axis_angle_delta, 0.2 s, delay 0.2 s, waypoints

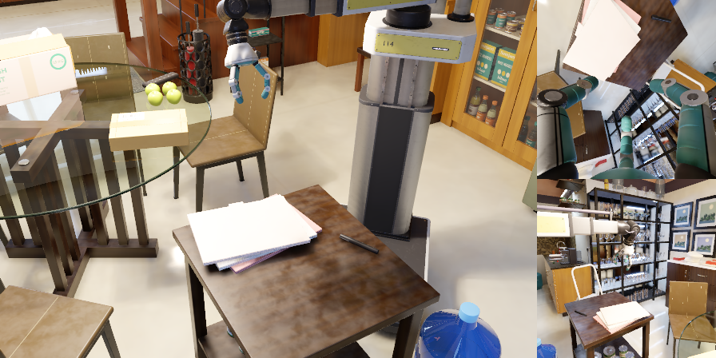R 539 -393 433, 34 30 -89, 58 68 45, 78, tips 0 -53 147, 39 22 146, -38 22 146. Camera 1833 42 1058, -80 -23 -55, -28 96 1

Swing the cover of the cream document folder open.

position: -1.6 -4.5 1.1; rotation: 0.50 -0.25 -0.83 10.8; gripper: 6.0; thumb: 0.0 0.8 -0.1; index: -0.9 -0.6 -1.2; middle: 0.9 -0.6 -1.2
